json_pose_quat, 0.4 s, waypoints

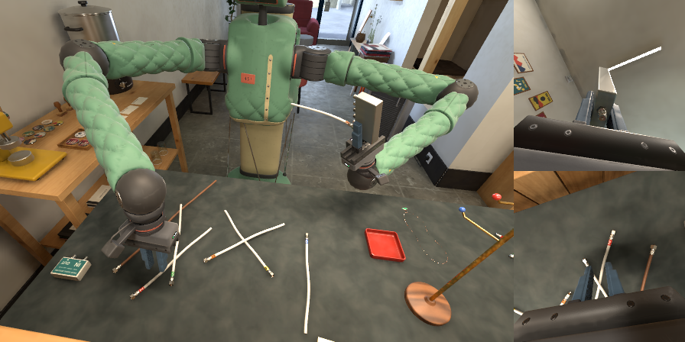R 975 -124 862, 19 -2 -98, -5 -100 1, 22. L 683 324 1120, 18 -32 93, -59 72 36, 22. Camera 1231 133 1407, -75 -8 -65, -14 99 3
{"right": {"position": [0.975, -0.124, 0.862], "rotation": [0.006, 0.995, -0.024, 0.098], "gripper": 0.022}, "left": {"position": [0.683, 0.324, 1.120], "rotation": [0.928, 0.184, 0.035, 0.323], "gripper": 0.022}}

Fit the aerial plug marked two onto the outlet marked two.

{"right": {"position": [0.951, -0.104, 0.866], "rotation": [-0.011, 0.986, 0.149, 0.080]}, "left": {"gripper": 0.000}}
